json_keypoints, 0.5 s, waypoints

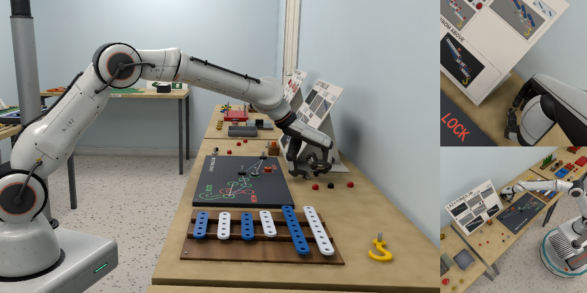R 594 572 0, 5 3 -100, 85 53 6, 8, tips 24 46 155, 25 88 157, 9 61 105, -14 57 94, -30 56 84. Base. Camera 817 -594 372, -40 89 -24, 91 41 1
{"arm": {"points": [588.1, 568.3, 119.9, 582.2, 564.5, -0.7, 605.8, 579.2, 0.9], "thumb": [24.3, 45.7, 154.8], "index": [24.8, 88.4, 157.0], "middle": [8.7, 61.4, 105.2], "ring": [-14.2, 56.9, 94.1], "little": [-30.2, 55.5, 84.4]}, "base": [0.0, 0.0, 0.000]}

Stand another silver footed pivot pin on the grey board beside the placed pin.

{"arm": {"points": [588.1, 568.2, 119.9, 585.5, 566.5, -0.4, 602.5, 577.2, 0.7], "thumb": [24.3, 52.6, 154.8], "index": [25.7, 77.8, 157.2], "middle": [8.3, 61.6, 104.9], "ring": [-14.3, 56.5, 93.4], "little": [-30.5, 55.4, 84.6]}, "base": [0.2, 0.1, 0.000]}
